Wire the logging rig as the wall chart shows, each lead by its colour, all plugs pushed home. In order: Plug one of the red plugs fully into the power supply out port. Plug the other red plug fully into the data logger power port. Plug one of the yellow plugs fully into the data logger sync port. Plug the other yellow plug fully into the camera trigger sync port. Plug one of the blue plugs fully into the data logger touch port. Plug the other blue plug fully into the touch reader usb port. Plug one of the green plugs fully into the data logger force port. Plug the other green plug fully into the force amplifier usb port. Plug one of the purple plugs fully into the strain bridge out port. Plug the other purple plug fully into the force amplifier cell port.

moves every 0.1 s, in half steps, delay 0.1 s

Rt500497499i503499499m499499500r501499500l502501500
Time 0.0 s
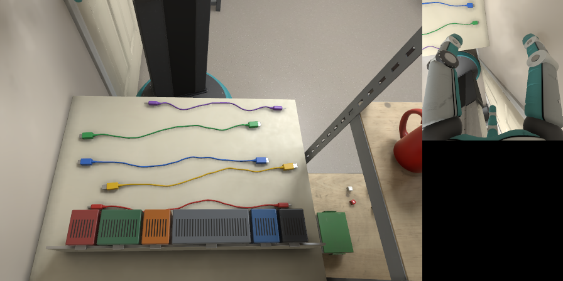C564 R428586389466593489450491586158t500410647i585472647m553573647r447573647l415472647e488468468

Rt500483490i513496493m497495501r503495501l506502501
Rt500477485i515495492m489485505r511485505l517506505
Rt500478484i514496492m489485505r511485505l518506505
Rt500486489i512496492m489485504r511485504l518506504
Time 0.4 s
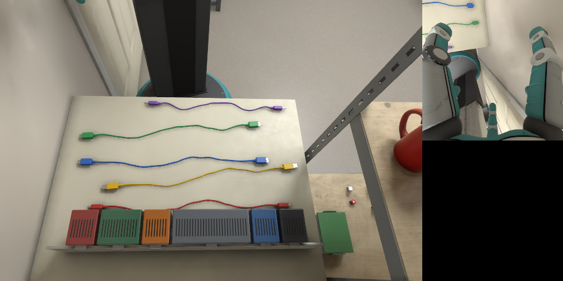C564 R428586389466593489450491586158t500391635i598468641m547564650r453564650l425476650e488468468

Rt500493494i509497493m489485502r511485502l518506502
Ri507498493m489485501r511485501l518506501
Ri506498494m489485500r511485500l518506500
Rm489485499r511485499l518506499
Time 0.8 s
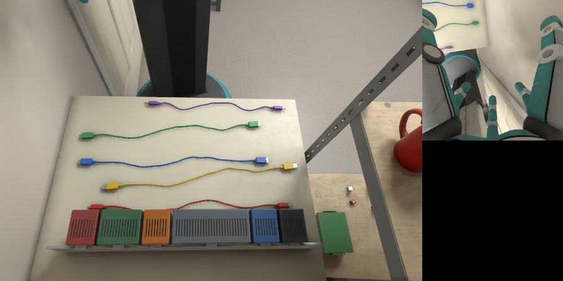C564 R428586389466593489450491586138t500382627i608465633m533546653r467546653l447483653e488468468

Rm489485498r511485498l517506498
Rm489485497r511485497l517505497
Rm490487496r510486495l516505496
Rm491488496r510486494l514504496
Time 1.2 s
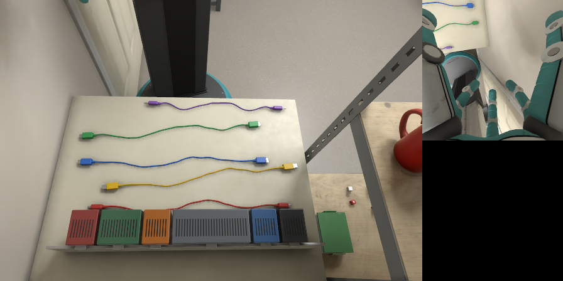C564 R428586389466593489450491586109t500381627i611464630m520528650r480528650l467490650e488468468

Rm493490497r510486494l511503497
R499500498r510487493
R501502496m498497499r509487492
R503506489497498499500r509488491l501501500
